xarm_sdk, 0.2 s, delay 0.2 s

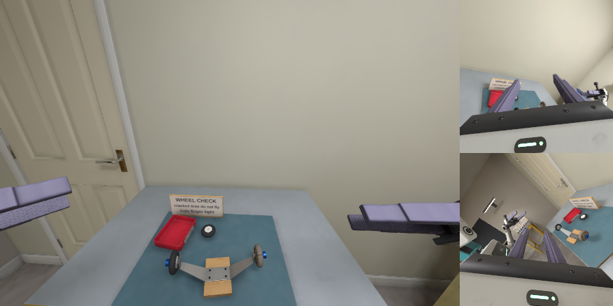R 308 -268 353, 37 92 -14, 46 -31 -83, 40. L 410 205 390, 67 -74 -9, -55 -57 60, 90. Base. Camera 161 -18 537, 92 -19 -35, -20 -98 0
right.set_servo_cartesian([307.9, -268.1, 353.3, -99.6, -32.2, -16.5])
right.set_gripper_position(267)
left.set_servo_cartesian([410.1, 204.7, 389.8, 98.3, -52.4, 35.5])
left.set_gripper_position(598)
base.move(0.0, 0.0, 0.0)

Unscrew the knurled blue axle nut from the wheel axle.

right.set_servo_cartesian([349.2, -271.0, 304.4, -98.4, -19.2, -15.4])
left.set_servo_cartesian([430.4, 163.1, 349.7, 98.3, -35.2, 35.3])
